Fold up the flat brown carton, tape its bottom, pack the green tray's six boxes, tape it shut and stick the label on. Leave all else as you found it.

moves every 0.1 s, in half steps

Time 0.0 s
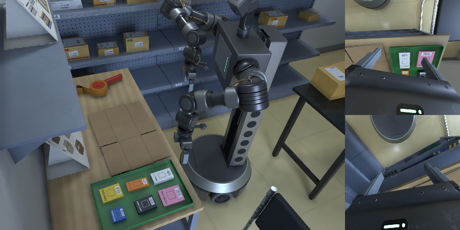C543 R539740558500600500516500401110e509648607 L531748446500600500516500401110e583648431

hold
R500496500 L500496500
R500484500e500484500 L500484500e500484500
R500468500e500468500 L500468500e500468500
R501454502e500454500 L501454502e500454500
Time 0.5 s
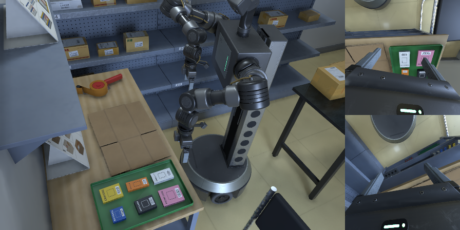C543 R539737558500600500516500401110e509645607 L531745446500600500516500401110e583645431

R501446502e501448504 L501444502e503450501
R500444500e501448504 L500444500e503450501
R500450500e501452502 L500450500e501454502
R500458500e500458500 L500458500e500456500
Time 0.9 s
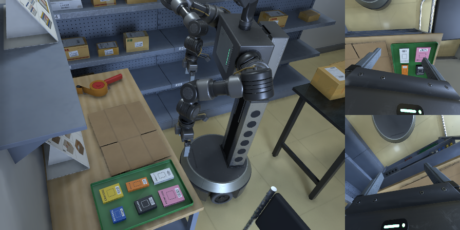C543 R539726558500600500516500401110e510635607 L531735446500600500516500401110e583635431

R500458500e500458500 L500458500e500458500
R500460500e499460498 L500460500e500458500
R501456502e500458500 L501456502e500458500
R501456502e500456500 L501456502e500456500
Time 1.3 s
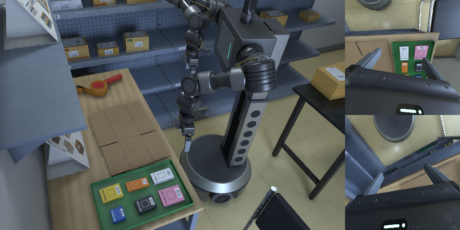C543 R539718558500600500516500401110e510626607 L531726446500600500516500401110e583627431

R501458502e500458500 L501458502e500458500
R500466500e499464496 L500466500e497462499
R500482500e496478495 L500480500e495474498
hold
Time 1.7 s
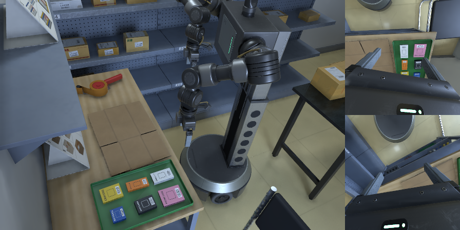C543 R539711558500600500516500401110e509619607 L531719446500600500516500401110e583619431

R500500500
hold
hold
hold
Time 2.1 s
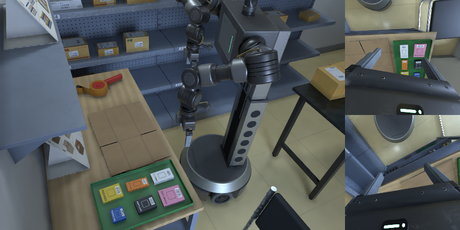C543 R539711558500600500516500401110e509619607 L531720446500600500516500401110e582619431

B500500501
B500500507
B500500517
B501500529
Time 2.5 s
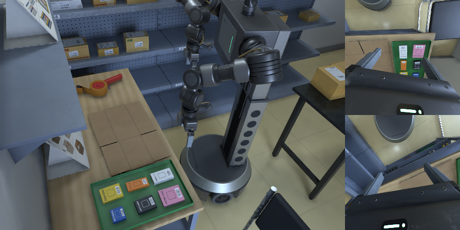C543 R539711557500600500517500401110e509619604 L532719445500600500517500401110e585619430

L505500496 B501500540
B501500551
R501500497 B501500560
B501500567
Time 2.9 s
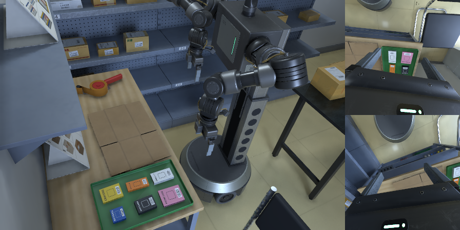C543 R543711546500600500531500405110e506619589 L553719434500600500531500405110e607619427

R502498499 L503500501 B501500573
B501500578
B501500580
L502498499 B501500581
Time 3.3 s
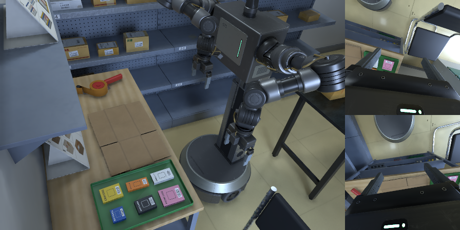C543 R551711532500600500549500413110e506619565 L582720425500600500549500413110e640619429

B501500582
B501500579
B501500575
B502500569
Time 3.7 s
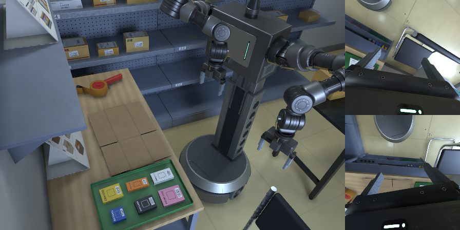C543 R565711517500600500570500428110e512619540 L623719421500600500570500428110e674619439

B501500562
B501500553
L496500501 B501500544
R499500503 B501500533
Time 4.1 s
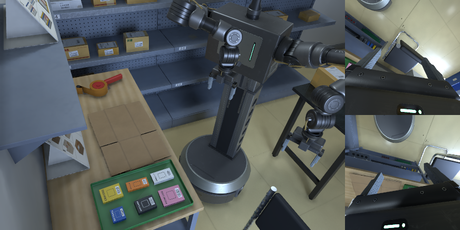C543 R575711510500600500580500440110e519619524 L648720424500600500580500440110e695619450

B500500521
R496500501 L496498501
R496500501 L494498500 B505500494
B514500479
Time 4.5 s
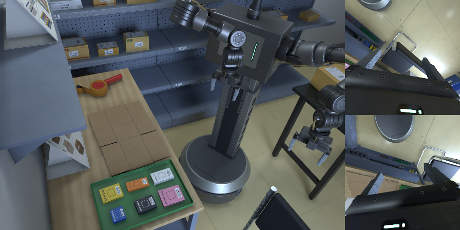C543 R577711509500600500582500443110e521619520 L653719425500600500582500443110e699619452

R493502498 B524499464
L491502493 B534498450
L489502494 B542498439
B548497433
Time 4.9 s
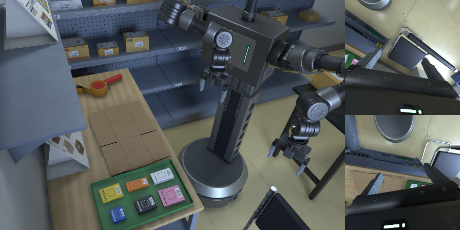C543 R560711504500600500574500433110e506619523 L623720411500600500574500433110e673619431

B551497426
R497498503 L497498503 B551497425
B549497428
B545497434
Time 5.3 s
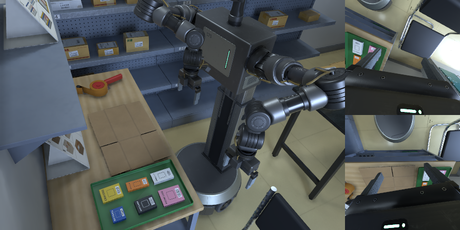C543 R534711501500600500560500420110e482619531 L579720398500600500560500420110e626619406

B539498444
B530498458
B520499471
R510498503 L510496503 B509499487
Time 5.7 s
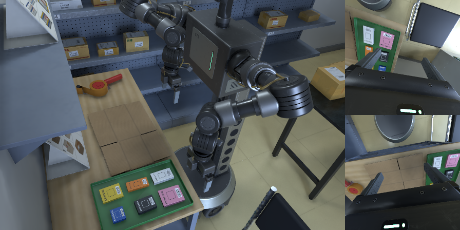C543 R512711502501600500546500411110e469619539 L540720393501600500546500411110e594619396

R511498500 L513496501
hold
R504498500
hold
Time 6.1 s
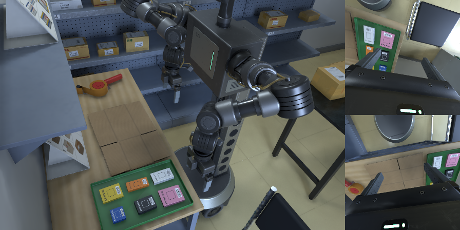C543 R514711502500600500546500411110e469619539 L541719393500600500546500411110e595619395

hold
L496500501
hold
hold
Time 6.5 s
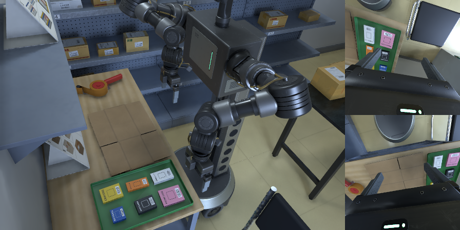C543 R512711502500600500546500411110e469619539 L540719393500600500546500411110e594619395

hold
hold
R491508505499510498460 L504494499498508501500 B500500500
R488518513501522497460 L513486495495518504500
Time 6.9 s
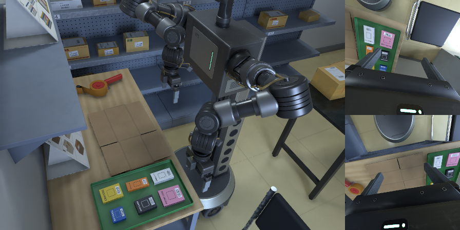C543 R512712502500600500544500410110e468619539 L541719393500600500545500410110e595619395

R481528522501536497460 L524478491492528507500
R475538529501550497465 L531472486488538509500
R466550535500564496500 L535474484485548512500
R456562541502574495500 L535478486485556517500
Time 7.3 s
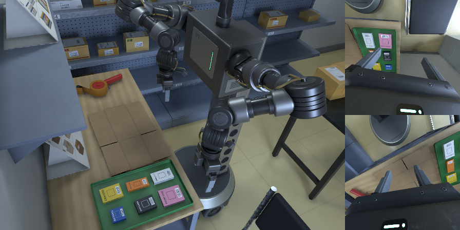C543 R507719508503600500513500401060e461627543 L547714390492599493521495402110e608620396

R452566542503578497500 L529488491486560520500
R451566540504578499500 L522496496486560520500
R457562538504570499500 L515504501488554520500e583584504
R460554535504562499500 L507508506489546517500e565550511
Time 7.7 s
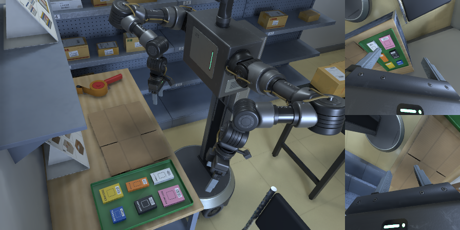C543 R498732516505600501461502408060e451639551 L551713389475596491482486403110e628636397

R461550532502558499500 L502510510489542517500e552504523
R456556536503564501500 L501516513486548520500e551480532
R452564542503574501500 L500522517484554525500
R453564544503580503500e473550551 L496528523483558528500
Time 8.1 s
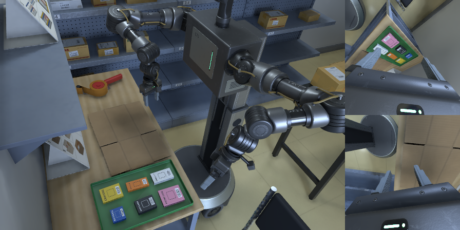C543 R489744523506600500424504435060e445649560 L551716392459591494454473415110e639635402

R455562543503580503500e477548552 L493532526483558528500
R457560543503580503500e480548553 L486536531480558527500
R458558542503580501500e482548559 L481538535480556527500e510508503
R461554543501580502500 L476540544479556528500e500524494
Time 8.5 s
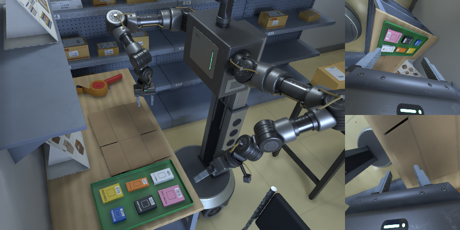C543 R480756531504600500401504485060e441659571 L549723398442581503432453444110e643636405

R462550541501580502500 L475542546476556527500
R466546539501582504500 L471544552474558527500
R470542538503582503500 L468548555473558525500
R473538534503580501500 L464548561471556524500
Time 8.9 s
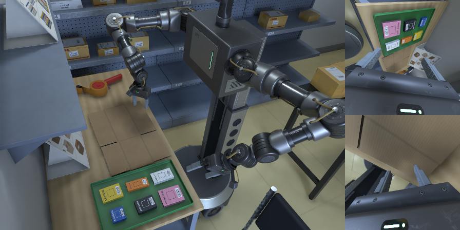C543 R473766539502600499409502541060e439668582 L543732408431571515428433483110e641645401

R474538532501580502500 L461548565470554522500
R475536529501578502500 L457548571467554519500
R478536526501574504500e500524528 L456548575466554518500
R485542517503552501500 L455546578465554516500
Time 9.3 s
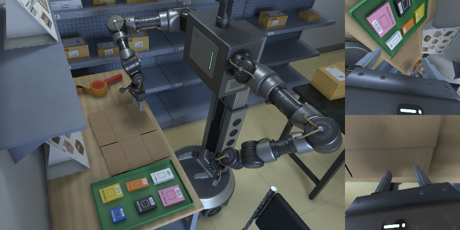C543 R469772545501600499438501579060e439674590 L535741420429566525437425520110e634659396

R493552509503528501500 L453546578464556512500
R497548503 L452544581462556508500
R499536503 L451542583462556506500
R501520514498500501500 L455540582463554504500
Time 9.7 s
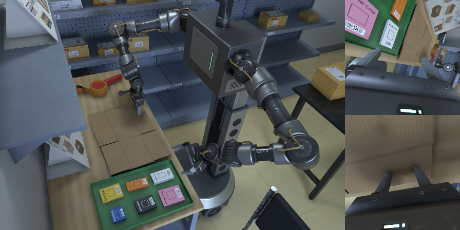C543 R467781546500600500454500589059e440680591 L525751438437569535461433563110e622677393

R505514530 L457540581462554502500
R508514548 L458538581463554497500e386572499
R508514559 L463536581461556494500
R508514565 L468532577462556491500
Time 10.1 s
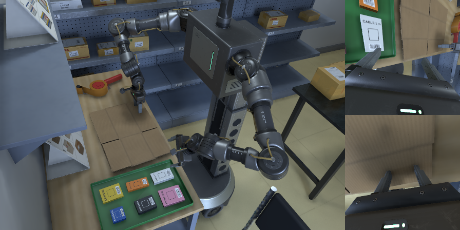C543 R468781552500600497455502589061e440680599 L517759454451579537490453588110e600692393

R507510562 L473532575461554489500
R499492548506498500500 L481534567463554489500
R486472531504498499500 L486536563463554487500e337514540
R464464518494498496500 L496536555463554487500e341500549
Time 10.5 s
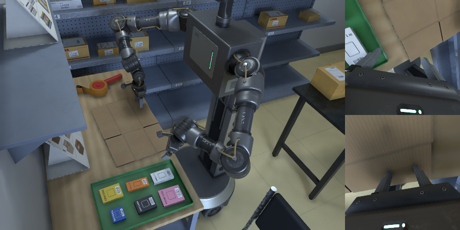C543 R468779561501600498454502589060e440678607 L512766468471591530524476594110e570699398

R446470521486500492500 L506538549461554487500e342484557
R435482525481500490500 L519542544461552487500e347470566
R427486528479500489500 L522542534461550489500e357460573
R429490528476500488500 L515528518474532493500e407472553
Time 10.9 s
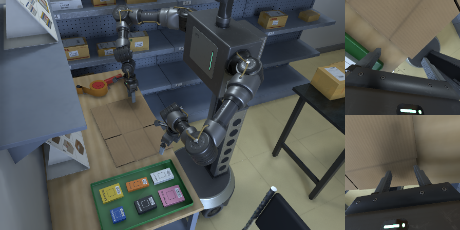C543 R456775565507599487455515588060e443673626 L515774476486598512555497583110e540695410

R436490523479500489500
R458492514484500493500
R480494504
R493500503497500499500 L502500499
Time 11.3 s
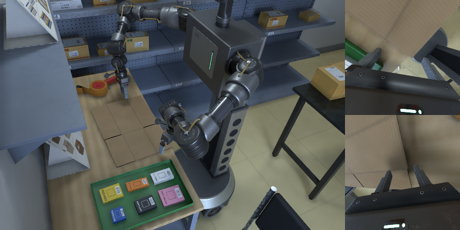C543 R446773569513596476456527586060e447672636 L516776477488599508560500580110e535693413

hold
hold
R502500499
hold
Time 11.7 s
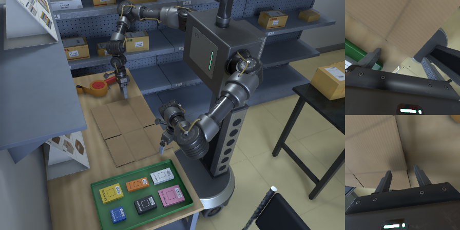C543 R446774569513596475456528585060e447672636 L516776477489599508560500580110e535693413

R500504494 L499508503
R496516489500496500500 L496520506501496497500e490496508
R494526485 L490528508e488496507
R499530486 L486528508501498497500
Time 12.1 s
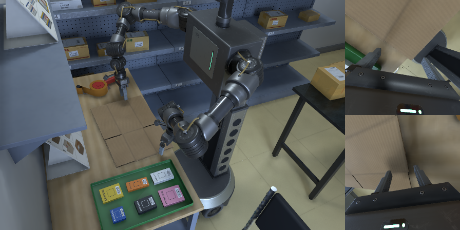C543 R446776567514596476455528585060e446673633 L515779478489599509558499581110e534693415

R504526488 L485526506
R506518489 L487518505502500499500
R505512490 L487510505
R505508492 L484504504
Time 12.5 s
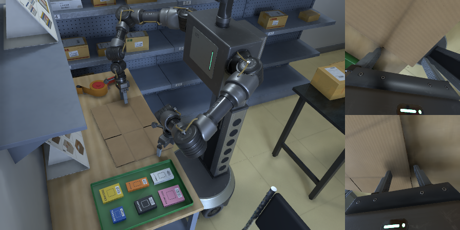C543 R446780565513596476455528585060e445676630 L512783479490599510558498581110e533695416

R504506494 L486504503
R504502494 L492504501499500503500
R503500492 L498504501497500503500
R506500489e495498487
